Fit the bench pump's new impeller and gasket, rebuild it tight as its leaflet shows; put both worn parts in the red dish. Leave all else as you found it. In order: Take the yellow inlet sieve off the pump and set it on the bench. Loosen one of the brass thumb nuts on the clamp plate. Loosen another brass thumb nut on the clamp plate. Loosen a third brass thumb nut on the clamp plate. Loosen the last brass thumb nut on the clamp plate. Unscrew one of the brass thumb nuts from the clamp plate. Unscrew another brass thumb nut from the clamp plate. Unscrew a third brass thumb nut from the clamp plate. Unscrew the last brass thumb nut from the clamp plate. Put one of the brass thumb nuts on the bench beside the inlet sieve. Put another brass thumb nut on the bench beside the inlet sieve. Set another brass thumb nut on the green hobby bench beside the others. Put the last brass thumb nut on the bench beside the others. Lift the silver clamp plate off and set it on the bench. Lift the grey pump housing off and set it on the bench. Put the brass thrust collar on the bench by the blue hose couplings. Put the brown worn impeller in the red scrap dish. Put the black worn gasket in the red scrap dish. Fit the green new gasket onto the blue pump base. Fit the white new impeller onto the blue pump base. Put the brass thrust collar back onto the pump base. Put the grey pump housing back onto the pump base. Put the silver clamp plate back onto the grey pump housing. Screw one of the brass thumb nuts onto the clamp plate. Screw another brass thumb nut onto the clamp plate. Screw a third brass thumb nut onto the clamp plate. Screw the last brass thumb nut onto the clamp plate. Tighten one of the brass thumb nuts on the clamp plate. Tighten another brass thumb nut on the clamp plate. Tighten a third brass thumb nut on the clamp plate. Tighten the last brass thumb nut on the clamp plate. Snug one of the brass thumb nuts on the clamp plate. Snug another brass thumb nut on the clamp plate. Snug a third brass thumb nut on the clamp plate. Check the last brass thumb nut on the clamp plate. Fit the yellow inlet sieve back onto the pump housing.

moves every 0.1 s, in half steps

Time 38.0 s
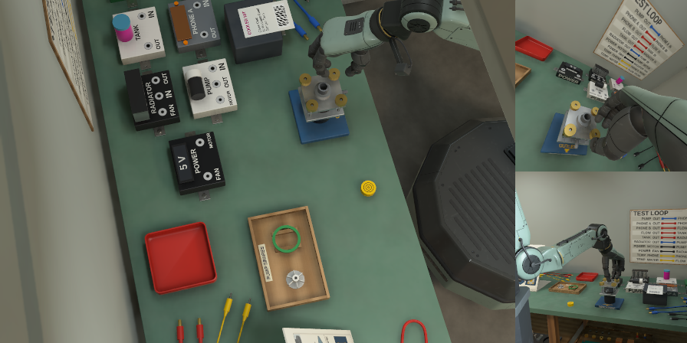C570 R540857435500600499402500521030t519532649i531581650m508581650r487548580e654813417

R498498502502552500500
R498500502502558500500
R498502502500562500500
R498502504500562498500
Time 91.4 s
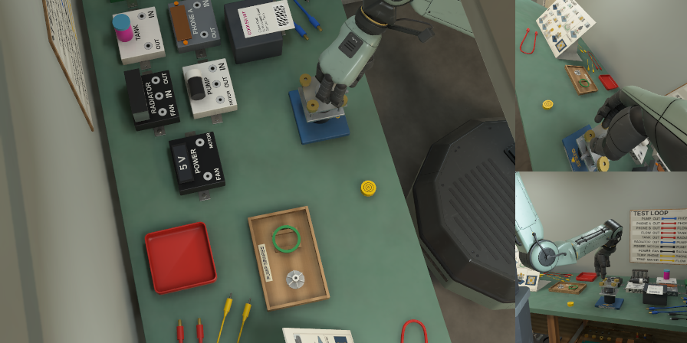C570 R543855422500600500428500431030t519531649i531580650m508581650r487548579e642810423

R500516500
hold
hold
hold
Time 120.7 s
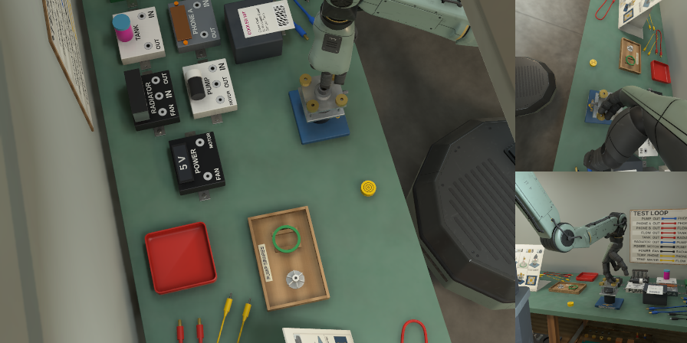C570 R540854445509585552484553417080t519507649i531607650m508604650r487548580e619798425

R490516503502418496500i502511499
R490516503504418498500
R488516501504418498500i502510499m500502500
R488516499504420498500
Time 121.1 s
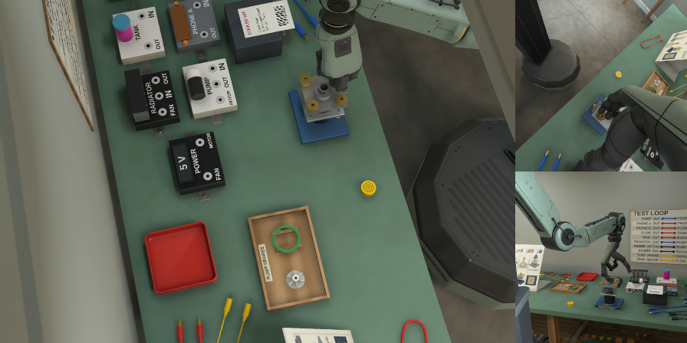C570 R536854444480585549529553420081t519507649i531607650m508606650r487548580e618797424

R488516499504420498500i502510500
R489516495506418501500i502509500
R489516493506418501500
R491514495504432500500i502508499
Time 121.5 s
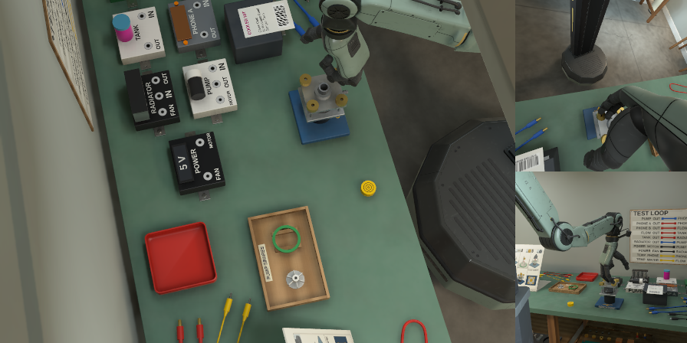C570 R533854442456585529570553452081t519507649i531607650m508606650r487548580e618798422

R494504499504464502500
R498496502504488502500i502508499
Ri502506499
Ri501502499
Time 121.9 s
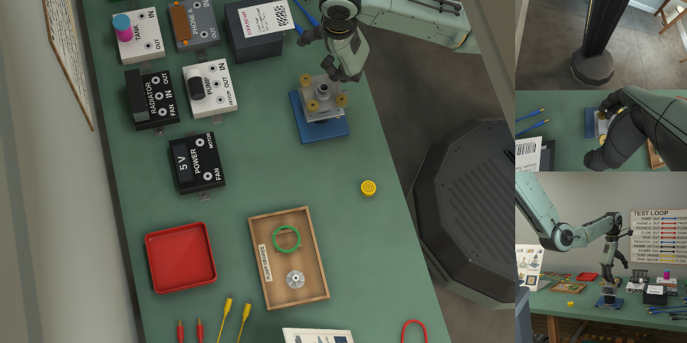C570 R532854441451584523576554464085t519506649i533615649m508606650r487548580e618798422

R500498500i499493500
Ri498492501
Ri498493501
hold
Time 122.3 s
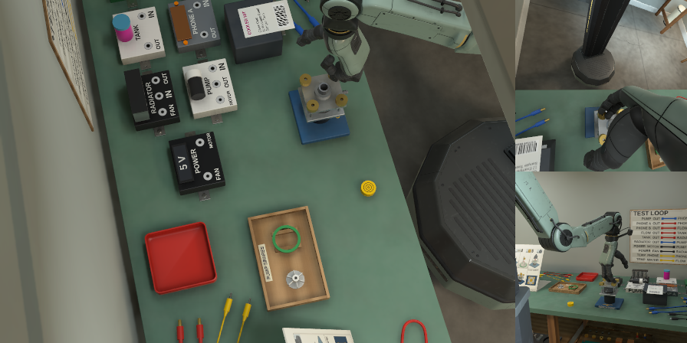C570 R532853441451584523576554464081t519506649i531606650m508606650r487548580e619798422

hold
hold
R505502505500534500500
R511502509500568500500
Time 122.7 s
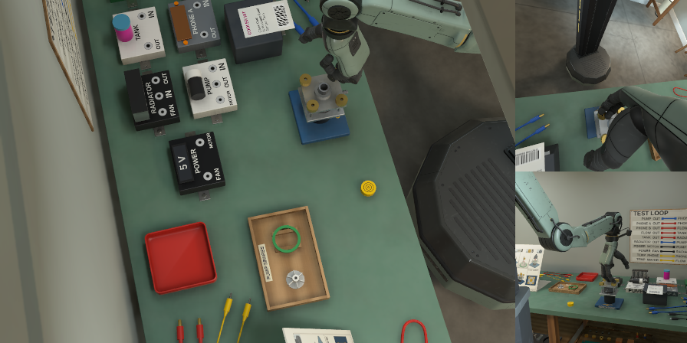C570 R532854442454584528572554457081t519506649i530606650m508606650r487548580e618798422

R511502511500578500500
R511502509500578500500
R515500506500578500500
R518500504500578500500
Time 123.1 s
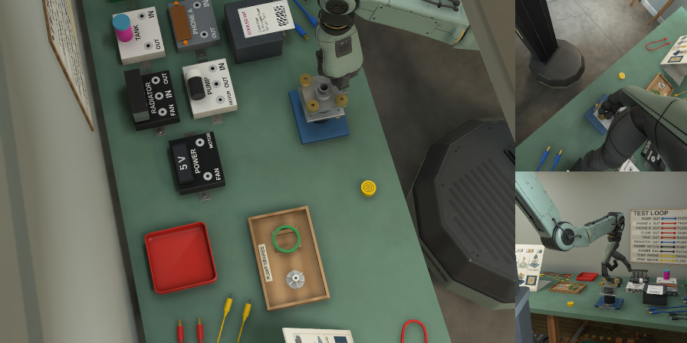C570 R537854445482584552528555421081t519506649i530606650m508606650r487548580e618798423

R516500502500578500500
R516500498500578500500
R517500496500578502500
R515500496500578502500
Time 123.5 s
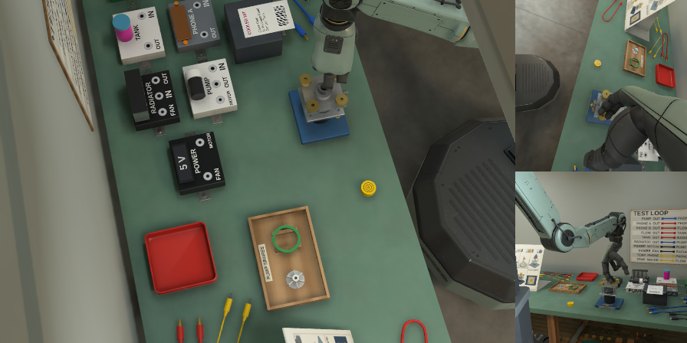C570 R542854445514584553478555419081t519506649i530606650m508606650r487548580e619798424

R513500493500580500500
R513500491500578500500
R512500487500578500500
R510500485500578500500
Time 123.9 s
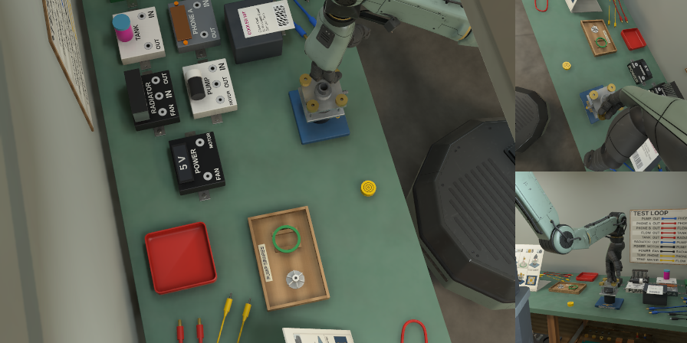C570 R546854442542584535435555447081t519506649i530606650m508606650r487548580e621799425

R508500485500578500500
R504500486500578500500
R502500486500578500500
R502502484500578500500
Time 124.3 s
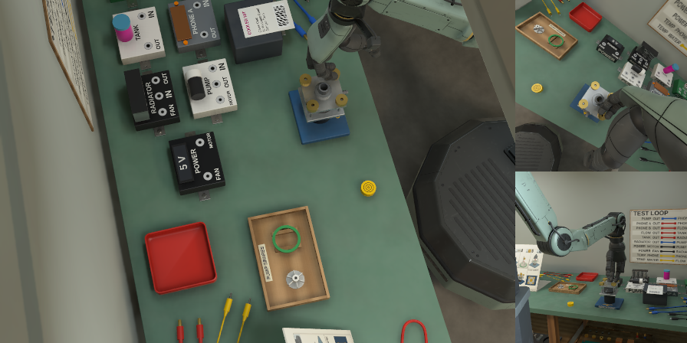C570 R547854437555584504417555493081t519506649i530606650m508606650r487548580e623801424

R498500484500576500500
R496500483500576500500
R494500485500576500500
R491500487500574500500
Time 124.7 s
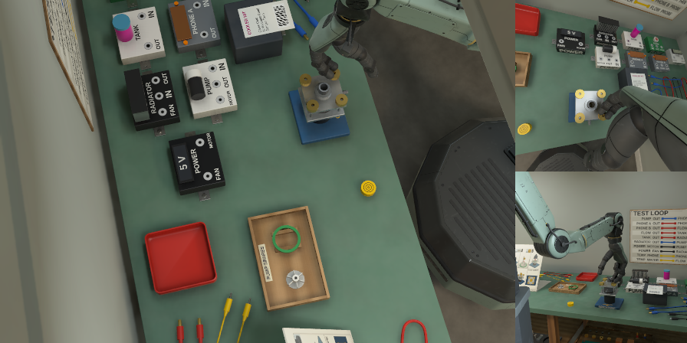C570 R546854433549584476424555536081t519506649i530606650m508606650r487548580e626802423

R491500489502574500500
R489500491502576500500
R487500492500574500500
R487500494500572500500
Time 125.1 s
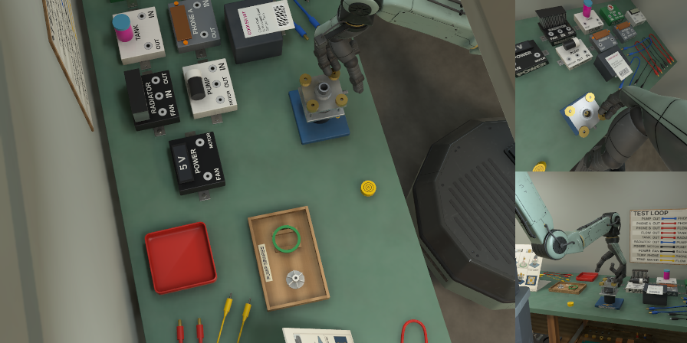C570 R542854430525584452462554575081t519506649i530606650m508606650r487548580e627803422

R486500496500574500500
R484500498500574500500
R484500500500572500500
R486500502500572500500
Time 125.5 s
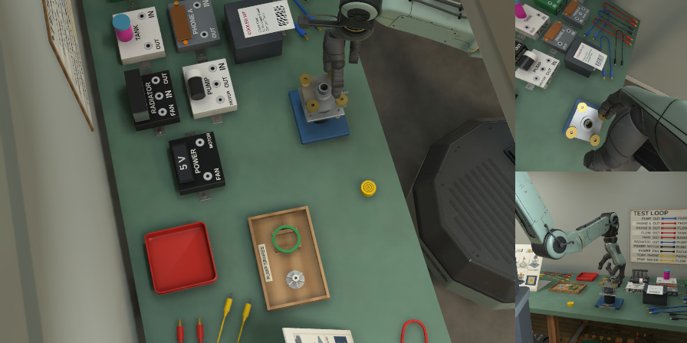C570 R537854429494584446508555583081t519506649i530606650m508606650r487548580e626803421

R487500505500574500500
R487500507500574500500
R487500509500574500500
R489500511500574498500
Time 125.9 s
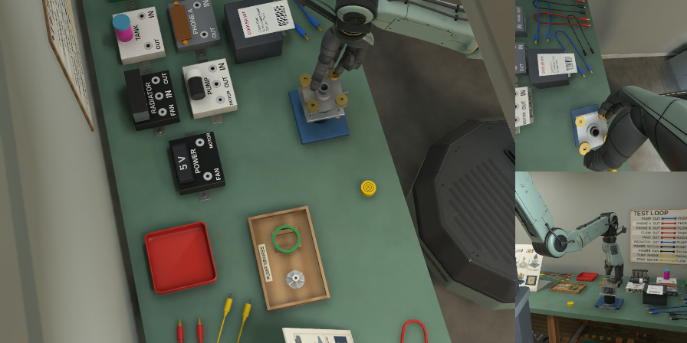C570 R533854431466584458552555565081t519506649i530606650m508606650r487548580e625802421

R491500511500574498500
R493500511500576500500
R496500514500576500500
R498498516500574500500
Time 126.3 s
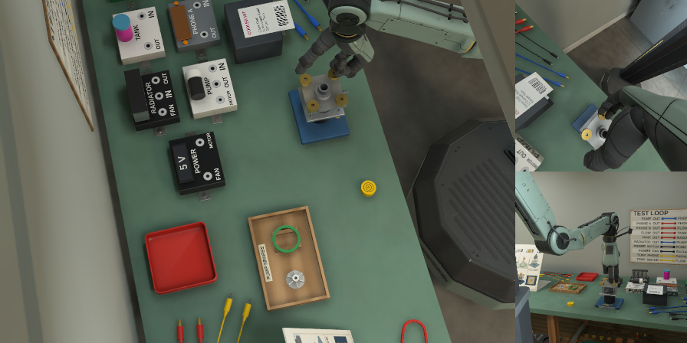C570 R531854435448584484580554525081t519506649i530606650m508606650r487548580e622800421

R498502514500562500500
R497512506500534500500
R500516500500496500500
R501514490498456500500
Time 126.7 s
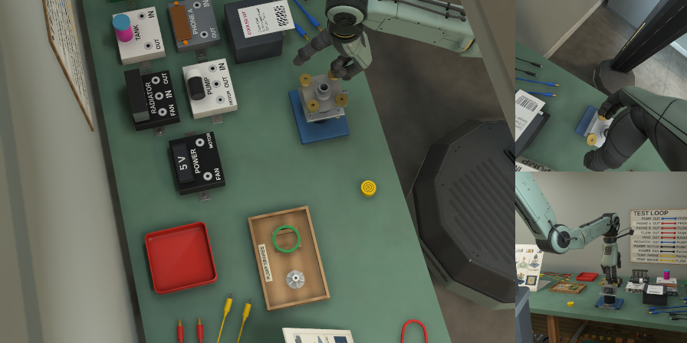C570 R531855437447584491583554514078t519506649i530602650m508605649r487548580e621800421

R500512486498432500500i501503500
R500510484500424502500i501504500m500501500
R502510484500422502500i501505500
R506510485498420502500i501506500
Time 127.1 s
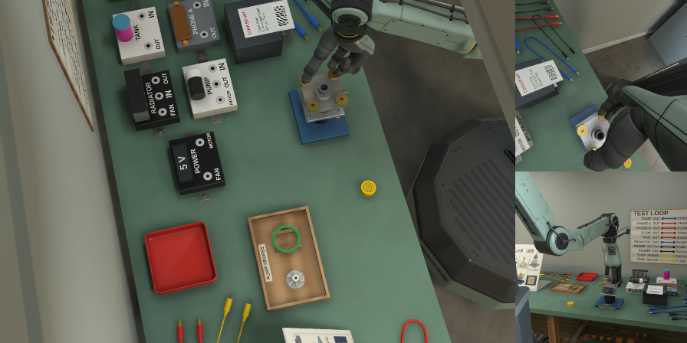C570 R532855433458585467567553552078t519506649i530602650m508605649r487548580e623801421

R508510485498420502500m501501501
R510510487498422502500i501507500
R511510489498424502500
R513512489498424502500i502508500
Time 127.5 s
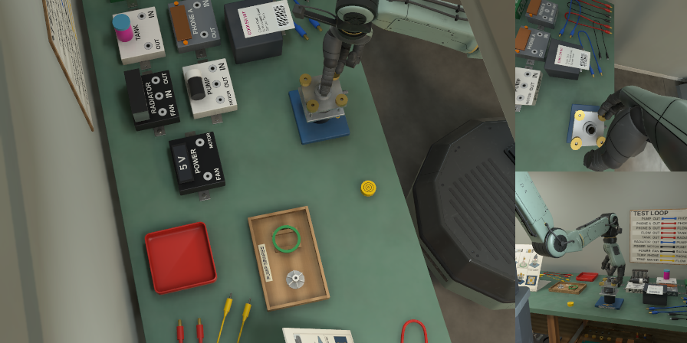C570 R536855430483585449527553580079t519507649i530603650m508605650r487548580e625802421

R513512493498424502500
R515512496496424502500i502508500
R515512496496424500500i502509500
R514512500498424500500m500502500
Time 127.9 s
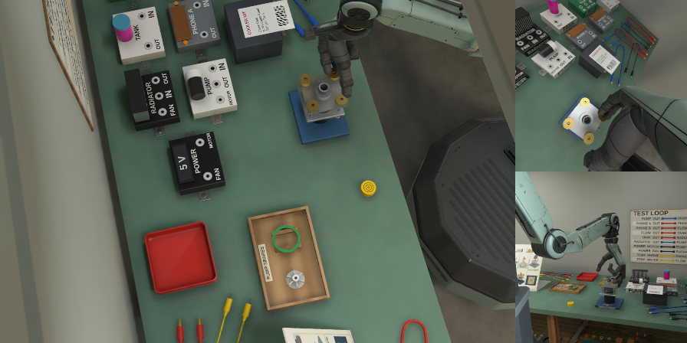C570 R540855430517585449474553580079t519507649i530603650m509605650r487548580e626803421

R516512502496424500500i502510500
R516512502496424500500i503510499
R516512504496422498500i503511499
R513512508496422498500
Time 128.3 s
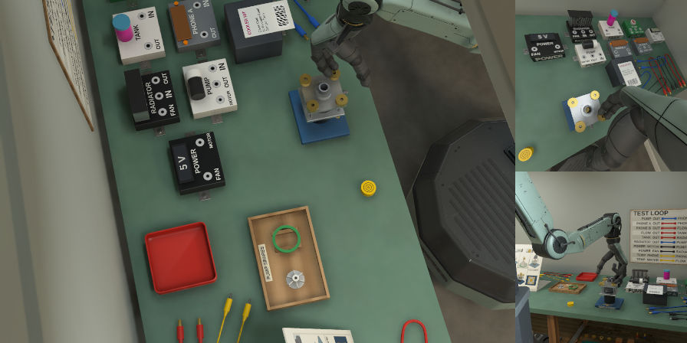C570 R544854432542585467434553553080t519507649i530605650m509606650r487548580e627803422

R513512510498422498500m499501499
R511512509498420498500m499500499
R509512509496420496500i503510499m500499500
R509512511498422496500
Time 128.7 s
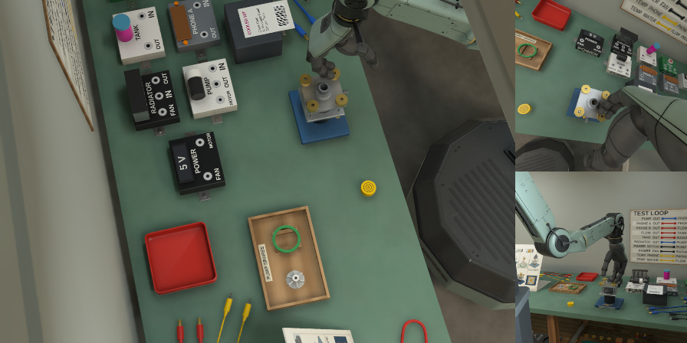C570 R546854435552585492416553514080t519507649i530605650m508606649r487548580e625802424

R507514513498420496500i503511499
R504514515498418496500
R502512514498418496500
R500514514500420496500
